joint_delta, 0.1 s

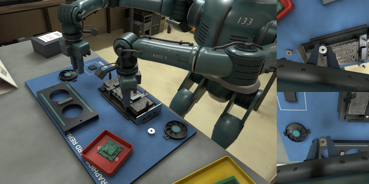R joints 98 57 -96 86 -85 91 -161, 507 -348 98, 0 1 -100, -17 99 1, 21. L joints 94 -9 -97 63 97 -86 -141, 467 -115 67, 0 1 -100, -54 -84 -1, 21. Torso joints 300. Base. Camera 833 283 544, -57 -53 -63, -71 70 5

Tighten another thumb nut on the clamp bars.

R501500500500500501500479 L498501504501499499263479
